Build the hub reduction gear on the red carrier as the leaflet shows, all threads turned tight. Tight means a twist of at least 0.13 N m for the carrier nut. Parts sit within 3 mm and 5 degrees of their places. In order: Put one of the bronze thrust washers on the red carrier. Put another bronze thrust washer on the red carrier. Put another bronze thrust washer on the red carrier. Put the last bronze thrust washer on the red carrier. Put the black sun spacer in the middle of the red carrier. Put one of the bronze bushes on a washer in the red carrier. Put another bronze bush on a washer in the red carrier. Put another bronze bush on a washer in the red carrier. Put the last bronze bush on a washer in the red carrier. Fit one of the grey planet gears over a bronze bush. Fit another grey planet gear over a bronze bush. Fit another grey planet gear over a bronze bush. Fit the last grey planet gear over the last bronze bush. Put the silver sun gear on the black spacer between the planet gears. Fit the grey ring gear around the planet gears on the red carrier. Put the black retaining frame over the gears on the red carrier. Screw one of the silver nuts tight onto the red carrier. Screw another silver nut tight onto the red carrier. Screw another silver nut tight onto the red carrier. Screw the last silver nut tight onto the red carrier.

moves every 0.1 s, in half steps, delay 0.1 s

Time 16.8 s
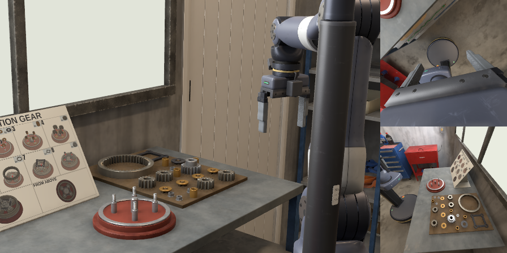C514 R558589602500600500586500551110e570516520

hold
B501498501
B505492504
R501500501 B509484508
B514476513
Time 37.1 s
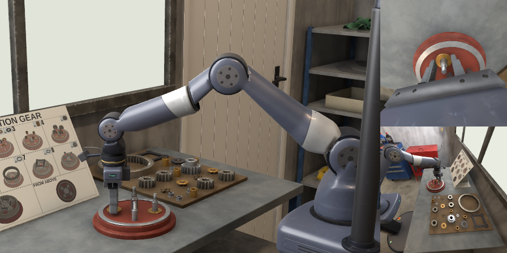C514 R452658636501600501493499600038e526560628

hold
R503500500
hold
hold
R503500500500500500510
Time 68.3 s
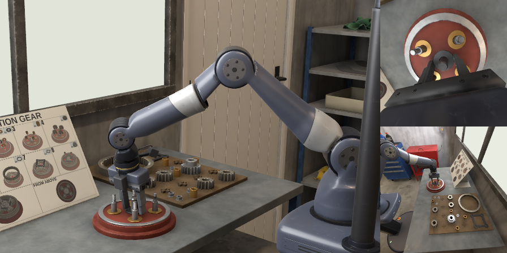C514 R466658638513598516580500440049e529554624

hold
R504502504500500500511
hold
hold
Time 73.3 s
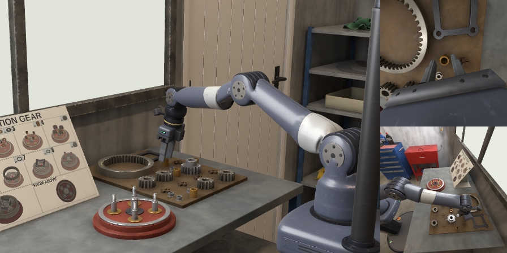C514 R483659754482598510547500588038e546581686

hold
hold
R503498500500500500462
hold
hold
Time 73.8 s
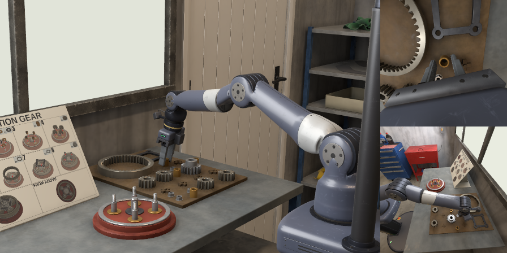C514 R483661754482598510547500588038e546581686

hold
hold
hold
hold
hold
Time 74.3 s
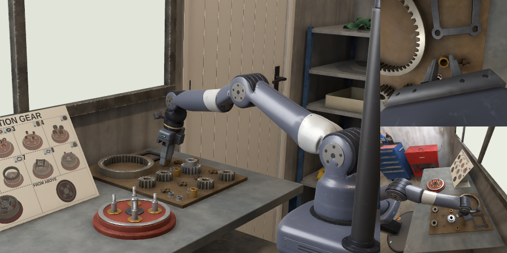C514 R483661754482598510547500588024e546581686

hold
hold
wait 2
R500480497
R499462489
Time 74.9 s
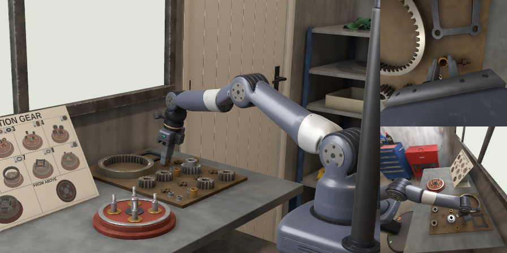C514 R483659754482598510547500588023e546580686

R493454459
R487458427
R483464405500498500500
R483476396500496500500
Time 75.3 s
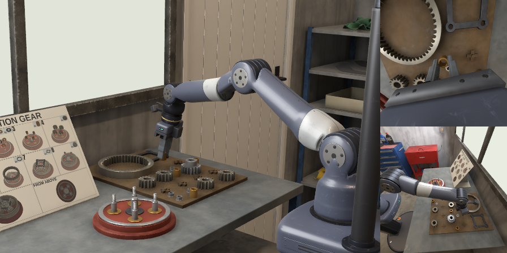C514 R480651740482598510546499589023e546565677

R483480393
R483480393499498501500
R481480395499496501500
R482480398
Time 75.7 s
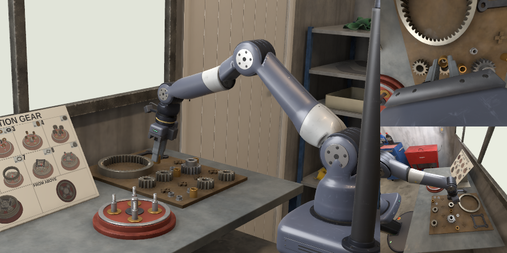C514 R476647717481598510544500590023e546552664

R481480395499498499500
R483480393499496499500
R481480395
R481480395500498500500
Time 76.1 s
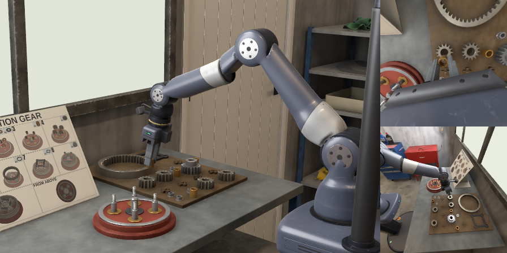C514 R472643693481598509542500591023e546544652

R484480395500498500500
R484480395499496501500
R483480396
R483480393500498500500
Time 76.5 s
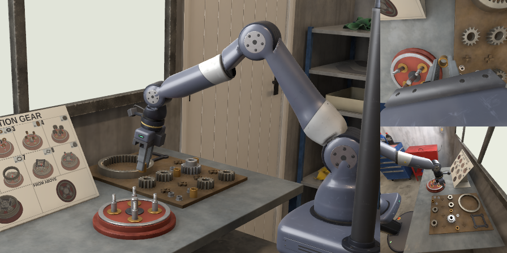C514 R467639670481598509540500591023e547539640

R483484399500496500500
R486490407
R493508442
R497524476
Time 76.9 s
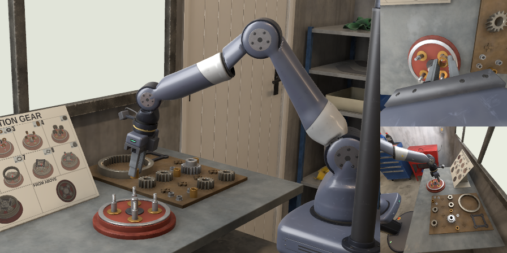C514 R464638651481598509539499592023e546537632

R501520496
hold
hold
hold
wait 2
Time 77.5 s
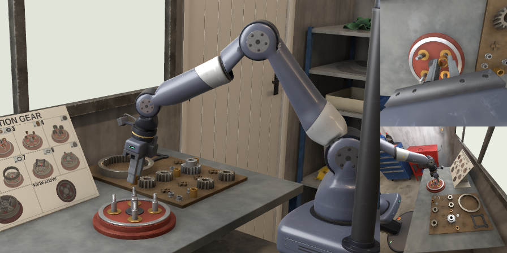C514 R464641651481598509539500592023e545538632

hold
R503498503
hold
R503498503
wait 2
R504508501
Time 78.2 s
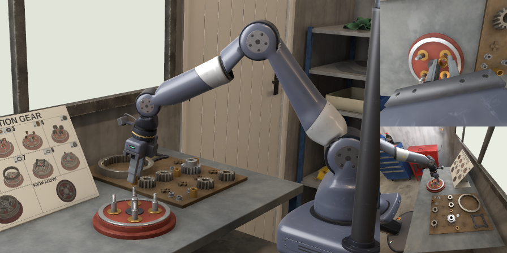C514 R464641651481598509539500592023e545538632

R506520500499498499500
R506528500
R504532501
R503530500
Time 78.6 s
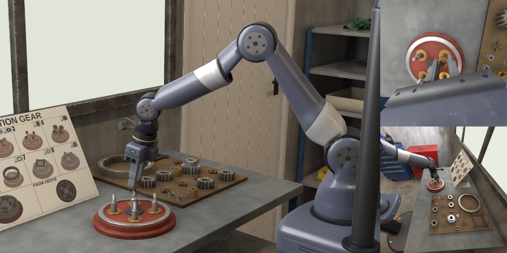C514 R465646651481598508538500593023e542540633

R503530500
R503528500
R503526503
R503518503
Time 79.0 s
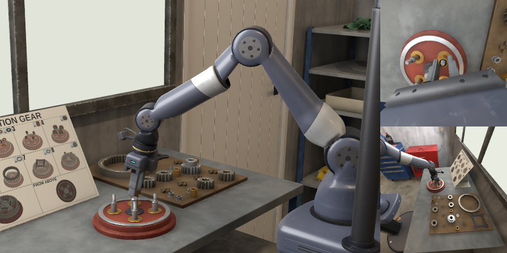C514 R465653651481598508538500593023e540543633

R503512503
hold
hold
hold
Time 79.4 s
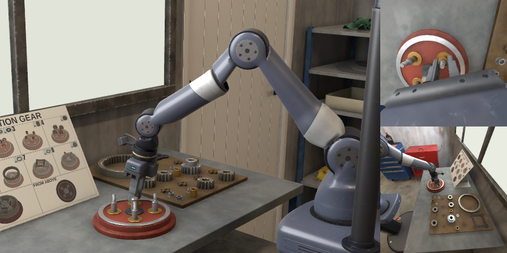C514 R465655651481598508538500593023e539544633

R503498503500500500510
hold
hold
hold
hold
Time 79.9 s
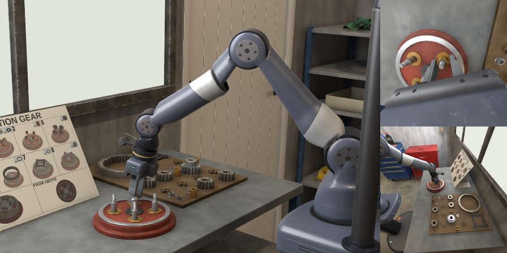C514 R465655652481598508538500593033e539544633

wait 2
R503476500
R504452501500500500505
R518434510501502499500
R537432522498504496500
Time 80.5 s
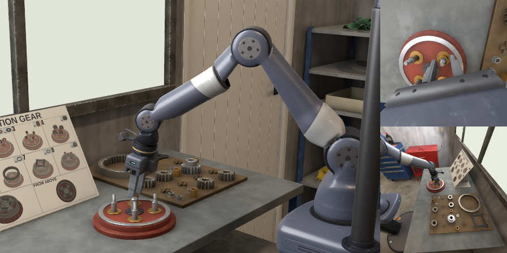C514 R465649652482598508538500592038e543540633

R563458540495506493500
R584494556495510490500
R591512560497510489500
R592514559495510488500
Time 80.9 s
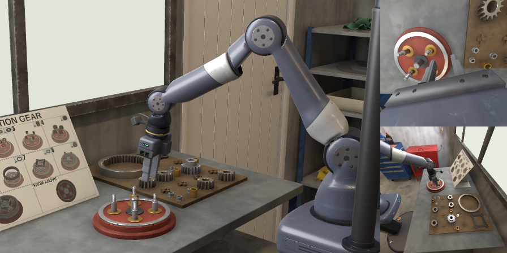C514 R480642661488599506543500590038e552534637

R592514559495510488500
R590514559494510489500
R587516553494510489500
R576520547495508490500
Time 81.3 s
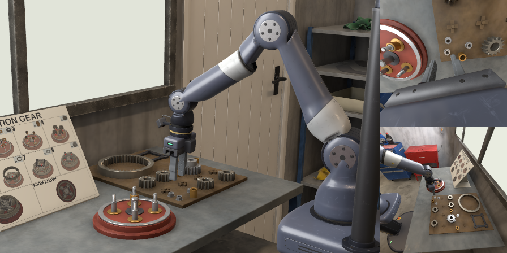C514 R499646674496600502550500587038e558532644

R547526529
R518530510500502497500
R503520500
hold
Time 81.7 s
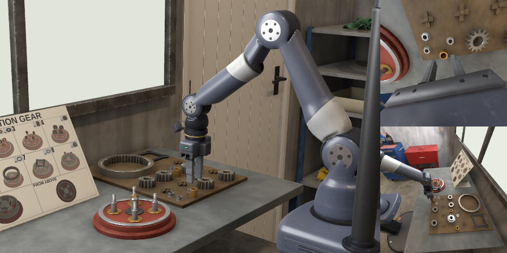C514 R508652679500600500553500585038e557533648

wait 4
R501500499
hold
hold
hold
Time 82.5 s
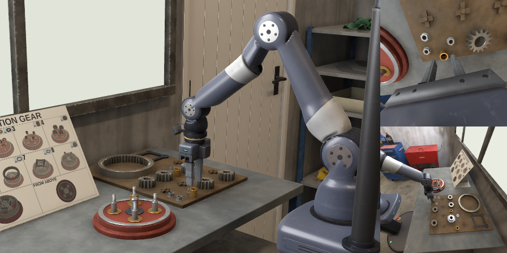C514 R507652679500600501553499585038e557533648

R500512500
R499526501
R500532503
R503532500
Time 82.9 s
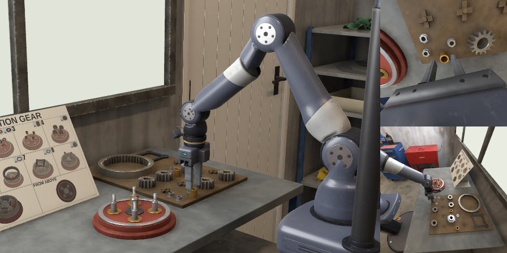C514 R507657679500600500553499585038e555536649

R503526500
R503518500
hold
hold
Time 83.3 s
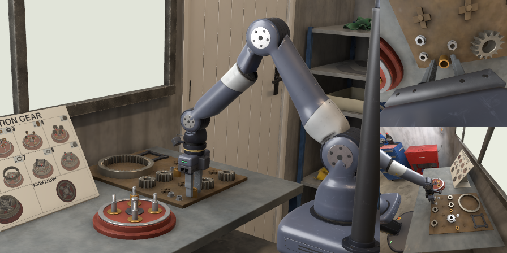C514 R507661679500600500553499585038e553538651

R501498499499500501462
hold
R503498500500500500500
hold
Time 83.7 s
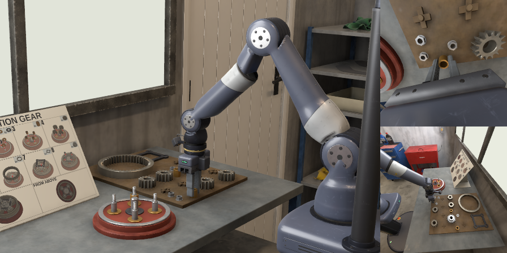C514 R507661679500600500553500585023e553538651

hold
hold
R500482500
R497464495
R483452474500498500500
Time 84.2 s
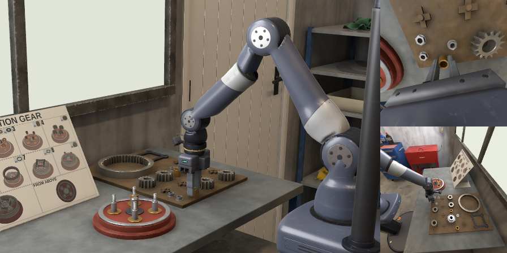C514 R507659679500600500553500585023e554536649

R469448451
R458452433500498500500
R452460425500496500500
R449464422
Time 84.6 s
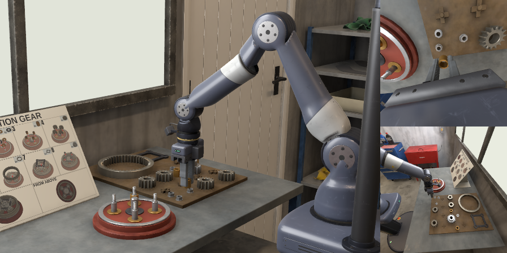C514 R499649668500600501551499586023e555533640

R447466421499498501500
R449466422499496501500
R452466422
R452472425499498499500
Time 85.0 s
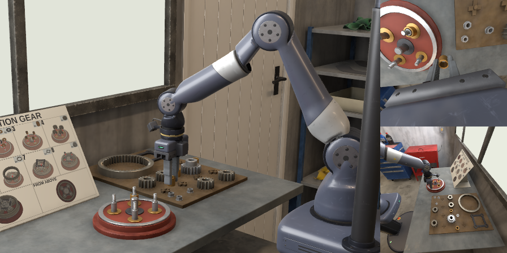C514 R488641650500600501549499587023e552532632

R458482433499496499500
R474502458
R492518485
R501516499
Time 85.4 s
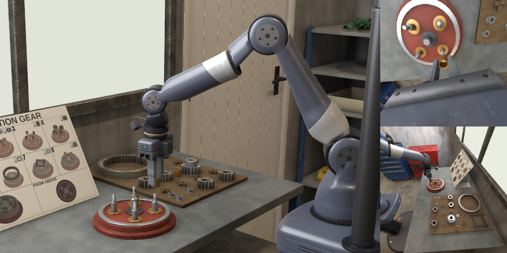C514 R480640638501600500547499588023e548535628

hold
hold
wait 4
R503498503
hold
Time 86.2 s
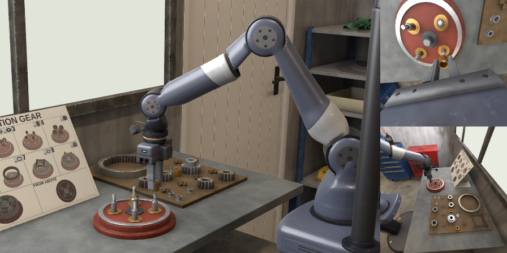C514 R480641638501600500547500588023e548535628

hold
hold
R504510501500502503500
R503522503
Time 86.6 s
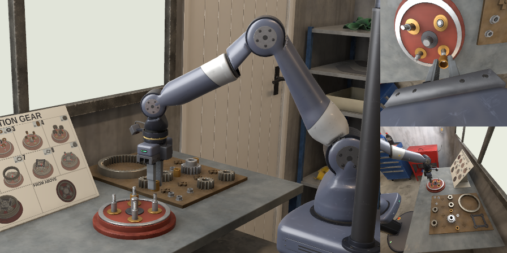C514 R480642639500600500548500588023e548535628

R503528503
R504530501
R503530500
R501532501
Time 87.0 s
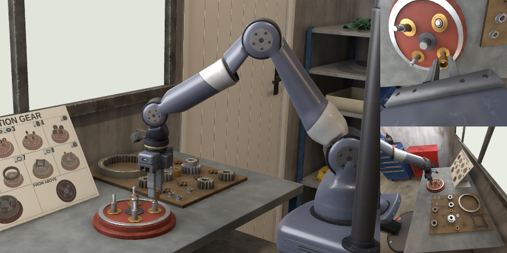C514 R480649639500600500548500588023e545537629

R501530501
R503528503
R503520503
R504512501
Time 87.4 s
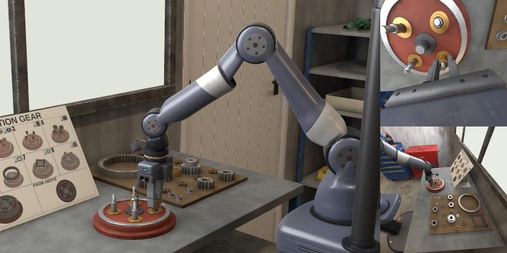C514 R480655639500600500548500588023e542540629

hold
hold
hold
R503500503500500500510
R503500503500500500509
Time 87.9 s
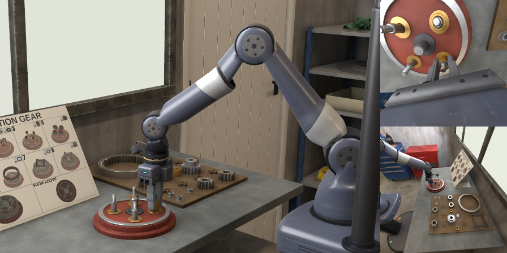C514 R480656639499600500548500588023e542540629

hold
hold
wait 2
R503474500
R503450503500500500506
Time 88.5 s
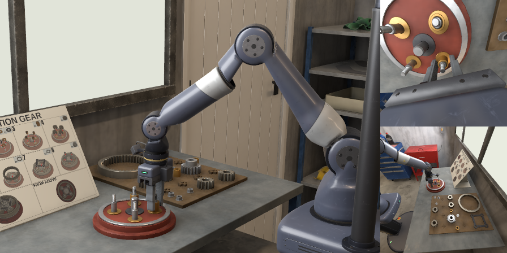C514 R480656639500600500548500588032e543540629

R507432519500496500500
R509428543500492500500
R514456574500486500500
R517490598500480500500
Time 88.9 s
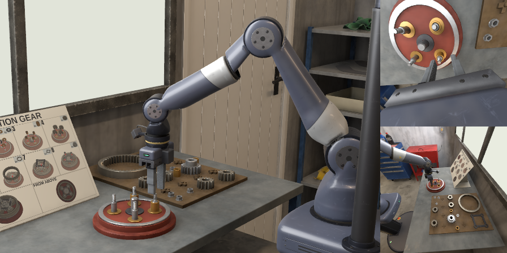C514 R481642645499600500544500590038e549535632

R520508609500478500500
R520508609500478500500
R520506609501478499500
R520506609501478499500
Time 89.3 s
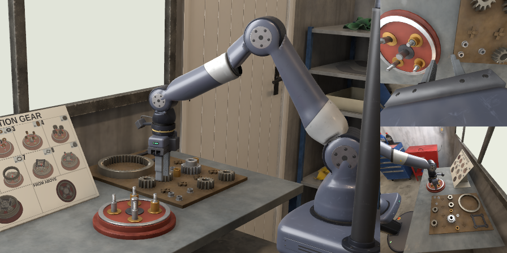C514 R485643669500600499529501596038e549538644

R520506609501478501500
R520508609501478501500
R520508609501480499500
R520506607501480499500
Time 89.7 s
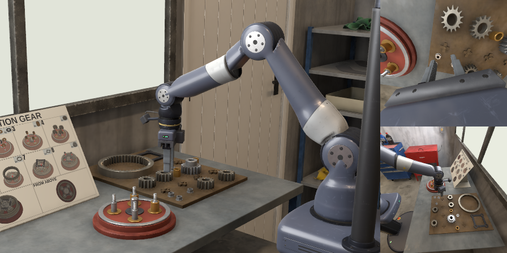C514 R489645693500600500512500599038e549543656

R520506607501478501500
R520506607501478501500
R520508601500480500500
R516512587501482499500
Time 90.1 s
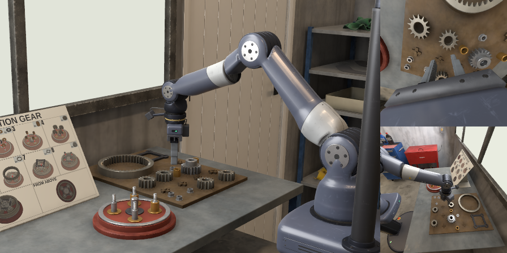C514 R493646717500600500496500600038e549552668

R510524552
R504530517501498501500
R501520501
hold
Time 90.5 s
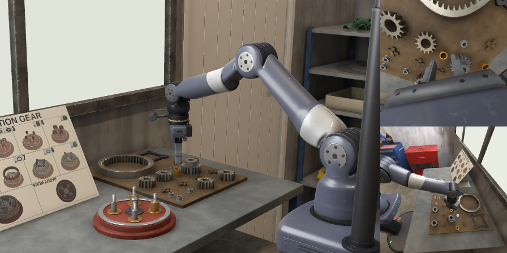C514 R494652726501600500490500599038e548557673

hold
hold
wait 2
R501498496
hold
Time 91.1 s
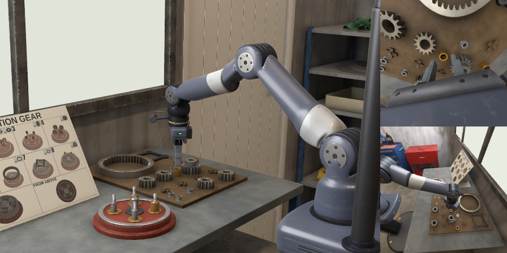C514 R494652726500600500490500600038e548557673

R500498497
hold
hold
R501512501
R501526501
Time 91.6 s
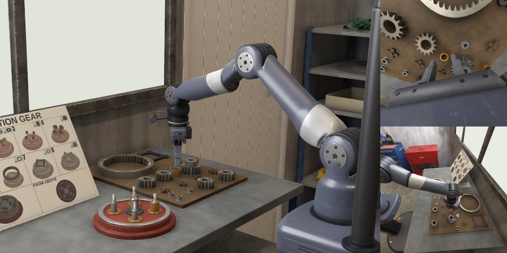C514 R494652726500600500490500600038e548558673

R501534501
R503534500500498500500
R501526499
R501516499500500500500
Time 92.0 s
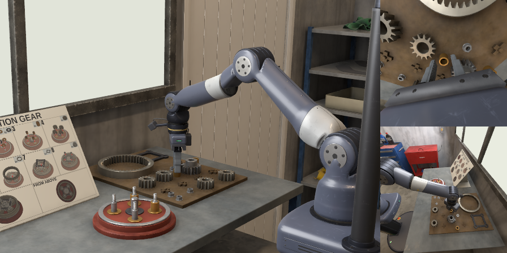C514 R494660726501600500489500599038e546561674

R501506499
hold
hold
R501498501500500500462
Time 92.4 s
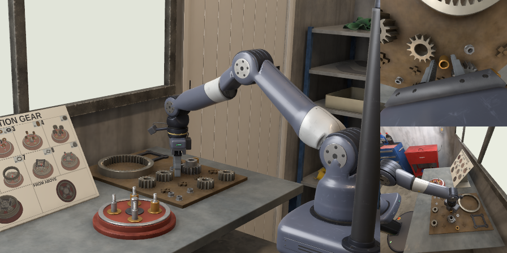C514 R494661726501600500490500599038e546562675

hold
hold
R501498499
hold
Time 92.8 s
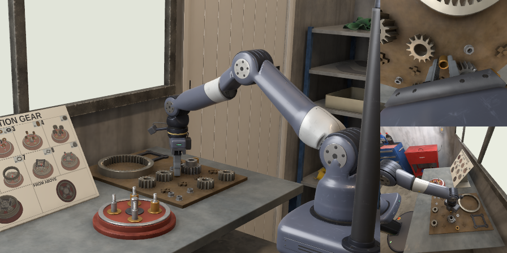C514 R494661726501600500490500599023e546562675

hold
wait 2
R501480499
R500458494
R490442472
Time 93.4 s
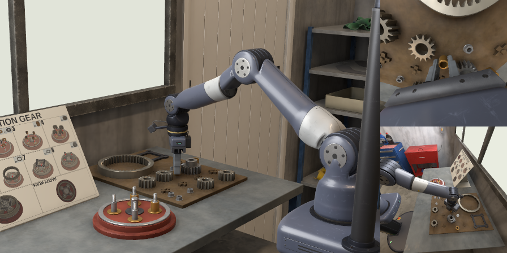C514 R493657726501600500490500599023e547560674

R477440447
R466454424
R461472412500502500500
R456482405
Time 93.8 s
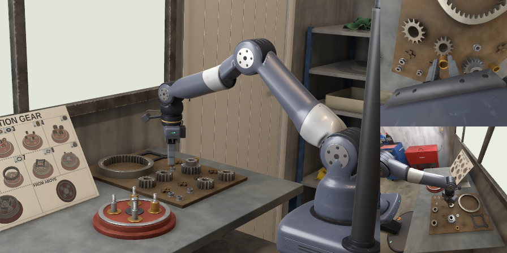C514 R487648711501600500490500600023e546552664

R456484405
R458484403
R459482405
R459484405499502501500
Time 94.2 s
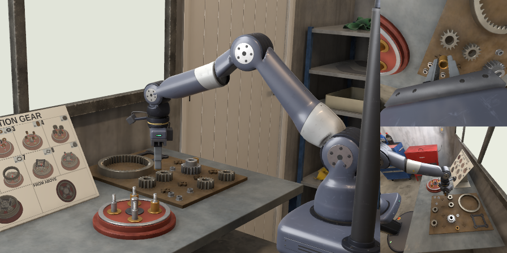C514 R477644690501600501490499600023e542548653

R456484405
R458484406
R458484403
R459484405
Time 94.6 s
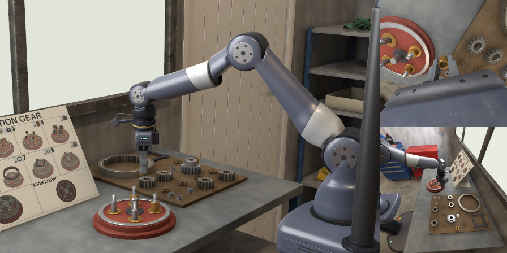C514 R467641669500600501491499600023e539547643

R459484405500502500500
R459484407
R459484407
R460486410499500501500
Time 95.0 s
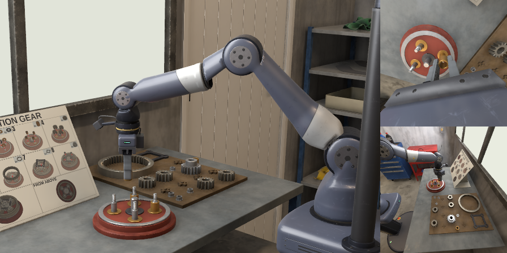C514 R457638648500600501492499600023e534549633

R464494417
R479510449
R493524481
R501518499
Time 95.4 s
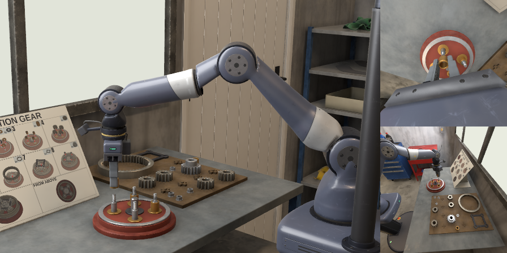C514 R452640636500600501492499600023e530553627

hold
hold
R503498500
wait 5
R503498503
hold
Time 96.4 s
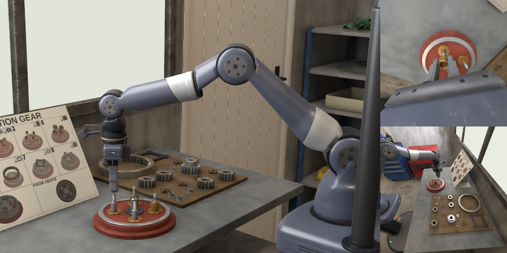C514 R452641636500600500492500600023e530553627

hold
hold
R504508501500502500500
R504520501
